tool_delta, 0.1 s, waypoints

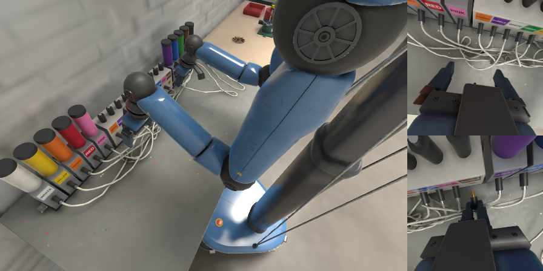R -90 585 762, -32 93 16, 44 0 90, 13. L -194 518 395, -25 96 12, 44 0 90, 94. Base. Camera 1507, 4 80 60, 100 -5 0

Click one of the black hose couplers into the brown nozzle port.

R502501515500500500487 L500501500500501500500 B499500500
